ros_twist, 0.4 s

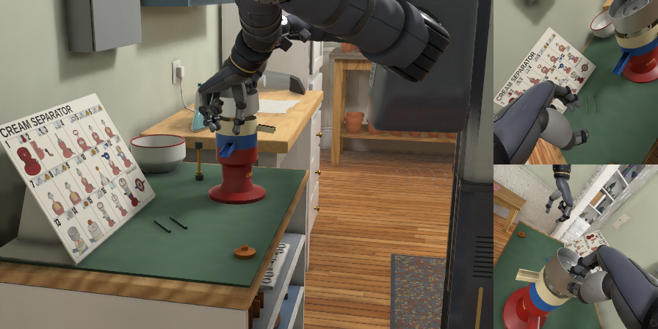R 442 -214 276, 13 31 -94, 35 87 34, 0, tips 15 40 124, 24 55 125, 7 55 126, -10 43 56, -22 42 51. L 431 108 248, 0 0 -100, -89 45 0, 39, tips 15 -19 124, 23 -74 125, 6 -74 125, -10 -41 66, -21 -40 59. Base. Camera 156 1319 517, 18 -95 -27, -98 -19 0

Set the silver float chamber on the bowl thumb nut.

right_twist: {linear: {x: 0.002, y: -0.001, z: -0.001}, angular: {x: 0.00, y: 0.00, z: 0.00}}
right_gripper: {position: 0.000}
right_thumb: {thumb_x: 0.000, thumb_y: 0.000, thumb_z: 0.000}
right_index: {index_x: 0.000, index_y: 0.000, index_z: 0.000}
right_middle: {middle_x: 0.000, middle_y: 0.000, middle_z: 0.000}
right_ring: {ring_x: 0.000, ring_y: 0.000, ring_z: 0.000}
right_little: {little_x: 0.000, little_y: 0.000, little_z: 0.000}
left_twist: {linear: {x: 0.000, y: 0.000, z: 0.000}, angular: {x: 0.00, y: 0.00, z: 0.00}}
left_gripper: {position: 0.040}
left_thumb: {thumb_x: 0.000, thumb_y: 0.000, thumb_z: 0.000}
left_index: {index_x: 0.000, index_y: 0.000, index_z: 0.000}
left_middle: {middle_x: 0.000, middle_y: 0.000, middle_z: 0.000}
left_ring: {ring_x: 0.000, ring_y: 0.000, ring_z: 0.000}
left_little: {little_x: 0.000, little_y: 0.000, little_z: 0.000}
cmd_vel: {linear: {x: 0.000, y: 0.000}, angular: {z: 0.000}}
